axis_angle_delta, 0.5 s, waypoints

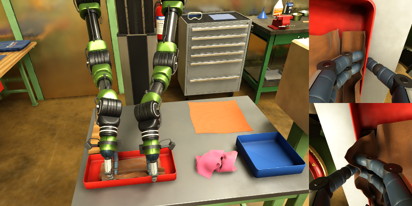R 812 -29 913, 26 0 -97, -97 -3 -26, 0, tips 0 -9 144, 12 0 145, -12 0 145. L 794 118 885, 19 3 -98, 97 15 19, 2, tips 0 15 146, 12 -4 147, -12 -5 148. Base. Camera 1353 162 1560, -84 -4 -54, -3 100 -4

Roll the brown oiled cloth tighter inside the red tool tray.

right position: 0.0 0.0 0.0; thumb: 0.0 1.9 -1.0; index: 0.0 -1.5 -0.8; middle: 0.0 -1.5 -0.8
left position: 0.1 0.0 1.3; rotation: -0.08 -0.90 0.42 0.1; gripper: 0.0; thumb: 0.0 -0.4 -0.1; index: 0.0 0.2 -0.1; middle: 0.0 0.5 -0.2
base: 0.0 0.0 0.0
